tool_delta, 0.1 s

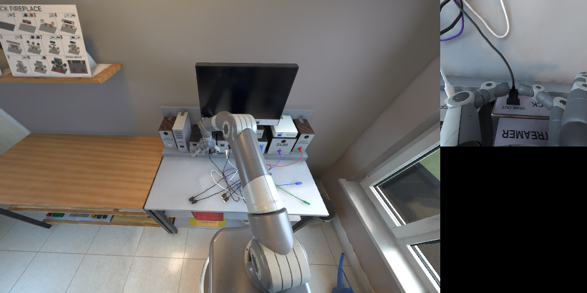R -82 843 696, 1 100 3, -100 1 2, 15, tips 0 -20 158, 30 122 159, 0 18 160, -30 120 161. Base. Camera 920, 0 74 68, 100 0 0

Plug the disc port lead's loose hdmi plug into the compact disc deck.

R516501478499501496506t500497500i500503497m500502500r500509492 B500500500
